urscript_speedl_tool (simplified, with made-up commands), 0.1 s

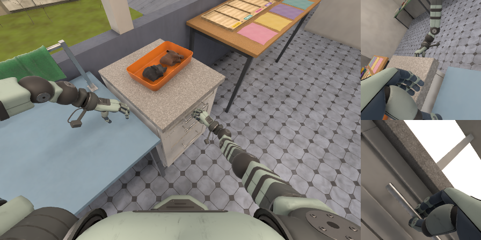R 79 718 488, -61 53 59, -37 -85 38, 3, tips 13 32 104, 18 47 106, 3 48 105, -11 50 102. L -253 515 335, 0 100 0, -93 0 -35, 56, tips 12 -5 104, 18 -74 105, 3 -73 105, -11 -74 102. Base. Head 0 57. Camera 1477, 0 84 54, 100 0 0

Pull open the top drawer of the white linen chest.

right: speedl(in_tool([-0.003, -0.002, 0.006, 0.00, 0.00, 0.00]), a=5)
right: rq_move(255)
right: set_thumb([0.009, 0.023, -0.028])
right: set_index([-0.002, -0.016, -0.009])
right: set_middle([0.000, 0.000, 0.000])
right: set_ring([-0.001, -0.015, 0.001])
left: speedl(in_tool([0.000, 0.000, 0.000, 0.00, 0.00, 0.00]), a=5)
left: rq_move(78)
left: set_thumb([0.000, 0.000, 0.000])
left: set_index([0.000, 0.000, 0.000])
left: set_middle([0.000, 0.000, 0.000])
left: set_ring([0.000, 0.000, 0.000])
set_base([0.000, 0.000, 0.00])
set_head([0.00, 0.00])
